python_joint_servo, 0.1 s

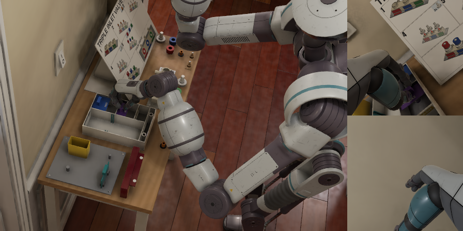R joints 73 14 -13 127 13 -88 102, 718 -99 657, 69 72 -9, 72 -69 7, 119, tips 21 -14 152, 30 130 154, 6 130 155. L joints 46 15 -40 114 7 -85 27, 671 -38 74, 15 2 -99, -94 31 -14, 6, tips 22 -45 152, 34 -72 154, 12 -69 154. Torso joints 510. Camera 574 1358 1775, -5 -63 -78, -99 -8 12
right.servo_j([1.280, 0.247, -0.225, 2.222, 0.226, -1.541, 1.780])
right.gripper.move(0.119)
right.move_thumb(0.021, -0.014, 0.152)
right.move_index(0.030, 0.130, 0.154)
right.move_middle(0.006, 0.130, 0.155)
left.servo_j([0.810, 0.258, -0.706, 1.985, 0.126, -1.489, 0.473])
left.gripper.move(0.006)
left.move_thumb(0.022, -0.045, 0.152)
left.move_index(0.034, -0.072, 0.154)
left.move_middle(0.012, -0.069, 0.154)
torso.move(0.510)

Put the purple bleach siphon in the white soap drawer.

right.servo_j([1.288, 0.245, -0.225, 2.224, 0.226, -1.546, 1.780])
left.servo_j([0.816, 0.255, -0.706, 1.985, 0.131, -1.506, 0.468])
left.gripper.move(0.000)
left.move_thumb(0.025, -0.076, 0.138)
left.move_index(0.031, -0.059, 0.149)
left.move_middle(0.008, -0.053, 0.146)
torso.move(0.509)
